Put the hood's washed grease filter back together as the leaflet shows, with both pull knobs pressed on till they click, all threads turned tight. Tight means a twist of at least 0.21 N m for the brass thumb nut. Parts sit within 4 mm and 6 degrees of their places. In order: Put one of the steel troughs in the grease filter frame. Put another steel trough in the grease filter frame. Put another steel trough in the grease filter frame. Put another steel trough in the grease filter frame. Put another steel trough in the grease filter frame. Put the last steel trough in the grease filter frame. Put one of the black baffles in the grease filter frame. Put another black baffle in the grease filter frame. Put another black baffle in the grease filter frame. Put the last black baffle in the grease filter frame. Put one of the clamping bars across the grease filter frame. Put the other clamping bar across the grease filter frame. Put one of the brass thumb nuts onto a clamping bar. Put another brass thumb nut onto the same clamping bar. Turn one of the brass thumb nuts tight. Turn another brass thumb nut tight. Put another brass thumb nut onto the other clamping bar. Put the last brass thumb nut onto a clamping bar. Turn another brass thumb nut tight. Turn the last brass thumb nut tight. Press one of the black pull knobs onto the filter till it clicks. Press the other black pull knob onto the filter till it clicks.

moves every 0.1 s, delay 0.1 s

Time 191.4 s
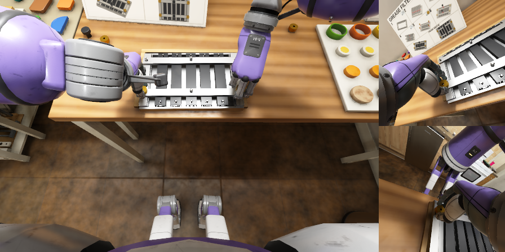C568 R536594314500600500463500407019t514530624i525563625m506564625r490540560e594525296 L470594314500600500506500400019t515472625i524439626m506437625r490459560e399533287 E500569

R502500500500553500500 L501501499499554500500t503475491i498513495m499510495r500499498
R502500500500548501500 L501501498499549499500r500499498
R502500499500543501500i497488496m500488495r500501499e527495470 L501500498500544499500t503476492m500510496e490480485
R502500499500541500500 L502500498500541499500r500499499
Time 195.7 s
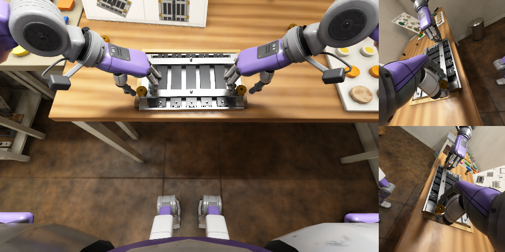C568 R537594313501600500401501512033t515523624i523571625m507571625r490540566e617521271 L471594312499600500405499468033t515477624i524429626m507429625r490460566e387520274 E500569

R500500500500464501500 L499500501500464500500
R499499500500462500500 L500499501501462500500
R499500501500460499500 L500500502501460500500
R499501501500456499500e472502531 L499500502500455500500
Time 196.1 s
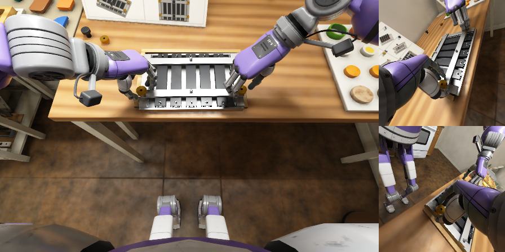C568 R537594313500600500410500457033t515523624i523571625m507571625r490540566e612526279 L471594312500600500436499423033t515477624i524429626m507429625r490460566e386524271 E500569

R500501501500451499500 L499500502500450500500
R500500501500448499500e464499532 L499500502501448500500e532518538
R499501500500450499500 L499501501501449501500
R499500501500453499500e467494523 L499500500500453501500
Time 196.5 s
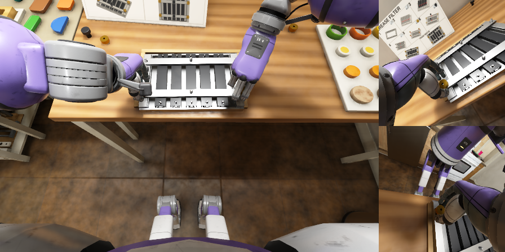C568 R536594313499600500463500407033t515523624i523571625m507571625r490540566e598527292 L470594313501600500505500400033t515477624i524429626m507429625r490460566e394532282 E500569

R500501501500463499500 L499500499500463501500
R500500500501479499500e485494509 L499500499500479502500
L500501499499493502500
L501500500499499501500
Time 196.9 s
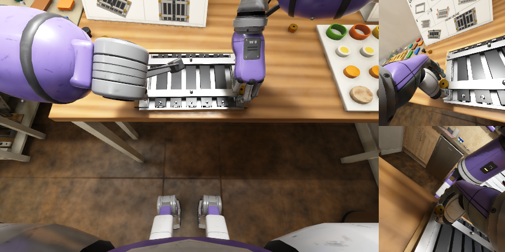C568 R536594313500600500506500400033t515523624i523571625m507571625r490540566e588525299 L470594313500600501548501412033t515477624i524429626m507429625r490460566e407539292 E500569

hold
Rt500503500i501498500m500497500 Lt500497500i500504500m500503500
Rt500505500i501496500m500495500 Lt500495500i500506500m500505500
Ri500496500 Li500506500
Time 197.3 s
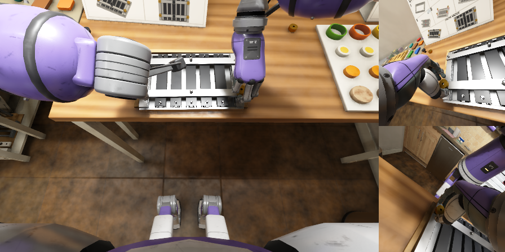C568 R536594313500600500506500400030t515525624i524570625m507570625r490540566e588525299 L470594313500600500548500412030t515476624i524431626m507431625r490460566e408539293 E500569

Rt500504500i500496500m500495500 Lt500496500i500506500m500505500
Rt500499500i500496500m500495500 Lt500501500i500506500m500505500
Ri500496500m500498500 Lt500501500i500506500m500505500
Ri500496500m500501500 Lt500495499i499503499m500501499
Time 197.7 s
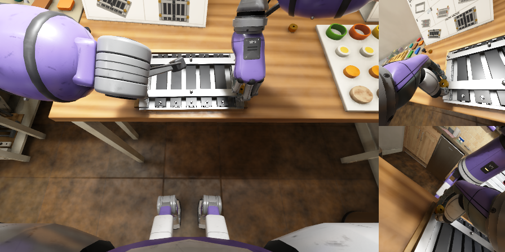C568 R536594313500600500506500400024t515526625i524565625m507565626r490540566e588524299 L470594313500600500548500412023t515475625i524438626m507436626r490460566e408539293 E500569

Rt500502500i499500500m500498500 Lt501485496i499506497m499504497r500499498
Rt501509498i499497499m499495498r500500499 L500501499t502477493i498510496m499508496r500500497
Rt501514496i499495498m499492497r500500497 Lt502476492i498512496m499509496r500500497
R500500501500504500500t501514496i499494498 L499500500500504500500t502478493m500510497r500500497
R500500500500518500500t502515496i499493498m500492497r500500497 L500500500500518500500r500500497e485489491
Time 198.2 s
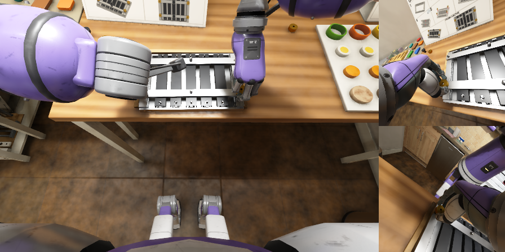C568 R536594313500600500505500400021t515528624i524564625m506564625r490540564e588525299 L470594313500600500547500412019t516471624i524438626m506437624r490460563e407539293 E500569

R500500500500533500500i499492498m500491497r500500497 L500500500500533500500t501478493r500500497
R500500500500544500500t502515496e530502480 L501500500500544500500r500500497
R501500500500550501500t502517495i499491497m500490496r500500497 L501501499500550500500
R501500500500552501500t502519494i498490497m499489496r500501497e536499470 L501501499500552499500r500499497e465480460
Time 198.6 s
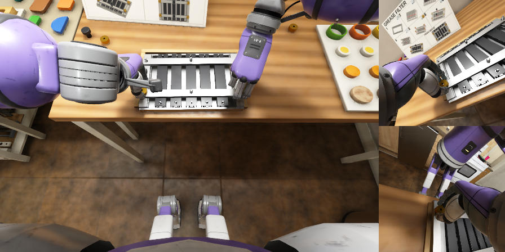C568 R536594313501600500454501411020t515529624i524563625m506564625r490540561e596525294 L471594313499600500497500400019t515472624i524439625m507437625r490460559e397533285 E500569

R501500500500552500500t503521493m499489495 L501501498499553499500
R501500500500547500500r500501498 L501501498499548499500e484480478
R502500500500541501500r500501498 L501501498500541499500m499509496r500499499
R502500499500538501500i499489497e520494474 L500500498500537499500e501481499
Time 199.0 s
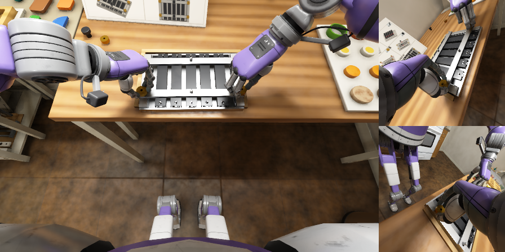C568 R536594313501600500407501464020t515529624i523564625m506564625r490541557e610525281 L471594312499600500430499428018t514471624i524439625m506437625r490459557e386524272 E500569

R502500499501535500500 L500500499499535499500
R502500499501533500500t503519494i498488496m500488495r500501499 L501501499499533499500
R502500499500532500500 L501501499500531500500e505505508
R502500499500533500500 L501500499500533500500e505519508
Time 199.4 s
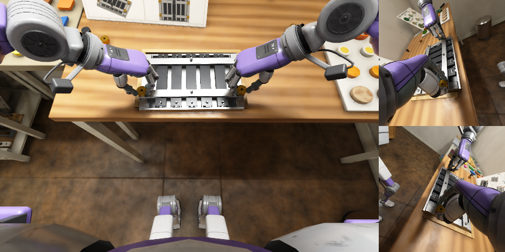C568 R537594313500600500401500516019t515530624i524564625m506565625r490543556e617523272 L471594312500600500404500472018t514471624i524439625m506437625r490458556e387517273 E500569

R501501498500534500500 L501500499500535500500
R501501498500536500500 L501500498500537500500
R502500498500537500500 L501500498500537500500
R502500498500538500500 L501500498499538500500
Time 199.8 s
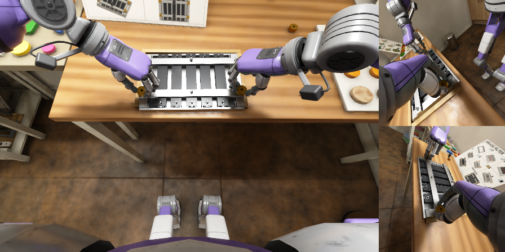C568 R536594313500600499422500563019t515530624i524564625m506565625r490543556e619523267 L470594312500600500403500523018t514472624i524440625m506437625r490458556e391523278 E500569

R501501498500542499500 L501500498499542500500
R501501498500548499500 L501500498500548500500e530503530
R501500499501551500500 L501500498500551501500
R500500499501552500500e466519543 L500500498500552501500e536500529
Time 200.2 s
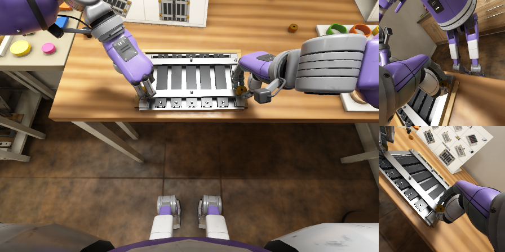C568 R536594313500600499477501597019t515530624i524565625m506564625r490543556e616529271 L470594312501600500438500578018t515472624i524440625m506438624r490458556e401526289 E500569

R500500498500551499500 L500500498500551501500
R500500499500546499500e460518537 L500500498500546501500e532495520
R500500498500533499500t500519494e469509525 L500500499500534501500
R500500498500517499500 L501500499500517501500
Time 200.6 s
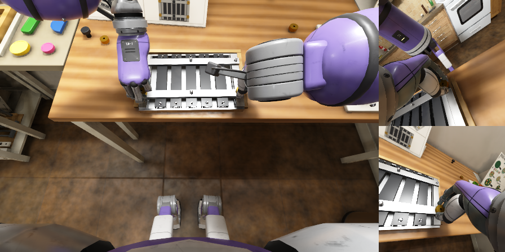C568 R536594313499600500546500589019t516530624i523564625m506564625r490543556e601537288 L470594312501600500503500600018t516472624i524440625m506438624r490458556e415525299 E500569

hold
L500500498500501501500
hold
Rt501511497i499493498m500494498 Lt500487496i499506498m500504498r500499500
Rt500501500i500499500m500499500 Lt500499500i500501500m500501500r500499500
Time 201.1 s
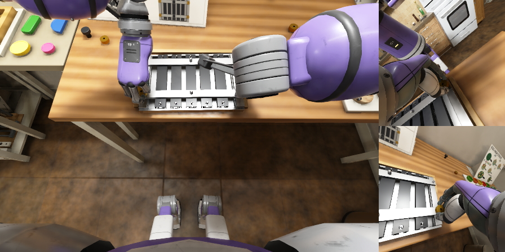C568 R536594313500600500554500584020t515529624i523564625m506564625r490543556e597538291 L470594312501600499512501599019t516472624i524439625m506438624r490458556e417525301 E500569

Rt500499500i500501500m500501500 Lt500501500i500499500m500499500r500501500
Rt500499500i500502500m500501500 Lt500501500i500498500m500498500r500501500
R501500499500491500500t500498500i500502500m500502500 L500500500501492501500t500501500i500497500m500497500
R501500499500476500500t500498500i500502500m500502500 L501500500501476500500t500501500i500497500m500497500e486499492
R501500499500463500500t500496500i500504500m500505500r500499503 L501500499500463500500t500504500i500492500m500494501r500501503
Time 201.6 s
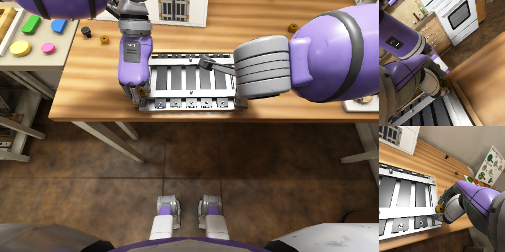C568 R536594312500600500549500587024t515528624i524567626m506566626r490543556e599537290 L470594312500600500507500600024t516475625i524437626m506436625r490458556e417525300 E500569

R500500499500454500500t500496500i500504500r500499505e538480464 L500500499500454500500t499503500r500501505e470500480
R500500500500449500500i500502500r500499505 L500501499500450500500t499501500r500501507
R501499500500448500500r500499506 L500500500500449500500r500501506
R502500500500450501500r500499505 L501500500500451499500r500500505e467497470
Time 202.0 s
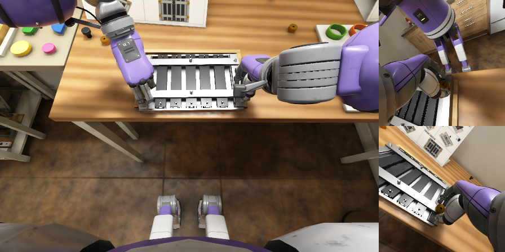C568 R536595312501600499485501599033t515523624i524571626m506571626r490542560e613530276 L470595312500600500445500583033t515478625i524430626m506430625r490459561e404525293 E500569

R501499500500455501500r500499504e513481480 L501499501500456499500r500500503
R501499501500460501500 L500500501500460500500
R501499502500463501500 L500500501500462500500
R500499502500465501500r500500501 L500500501501465499500m501499500e484491479
